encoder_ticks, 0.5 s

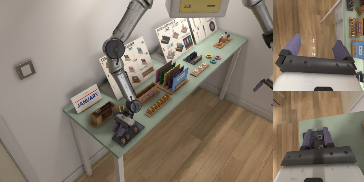R joints 38 39 -109 64 -6 -59 -35, 436 -447 57, 57 -54 -62, -69 -73 0, 29. L joints 1 41 -11 103 79 -65 137, 442 286 299, 28 -67 -68, -82 -54 19, 94. Torso joints 746. Camera 1208 -382 1024, -75 4 -66, 5 100 0
2485,2496,804,2775,1975,1377,1653,29,2057,2516,1928,3224,2944,1304,3612,94,746

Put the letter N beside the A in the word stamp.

2464,2461,807,2702,1962,1413,1670,29,2057,2516,1928,3224,2944,1304,3612,94,746
